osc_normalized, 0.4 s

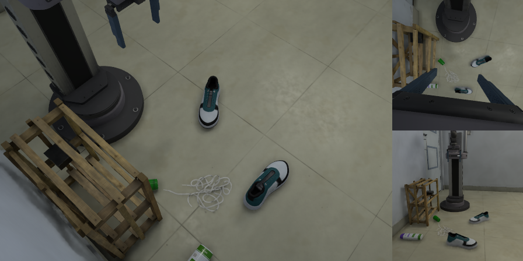R 404 77 725, 0 0 -100, 0 100 0, 128. Camera 1027 -346 1409, -34 36 -87, 74 68 -1

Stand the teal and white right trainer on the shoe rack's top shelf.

[0.003, 0.090, -0.056, -0.001, 0.001, -0.013, -1.00]
